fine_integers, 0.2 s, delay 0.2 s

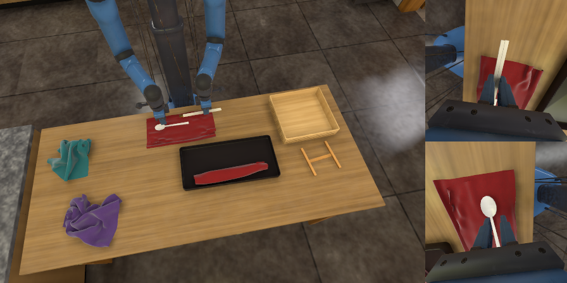R 337 -105 50, 0 0 -100, -100 0 0, 21. L 334 119 66, 0 0 -100, 100 0 0, 13. Base. Camera 1029 44 1121, -44 6 -90, 19 98 -2
33705,-10518,4990,-22176,22200,-10,2090,33390,11893,6552,-22204,-22201,7,1311,0,0,0

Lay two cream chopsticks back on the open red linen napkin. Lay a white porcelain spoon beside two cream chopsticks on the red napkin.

31943,-14578,5032,-22194,22206,-45,2090,33293,8153,5556,-22220,-22210,51,1056,1,-1,-2
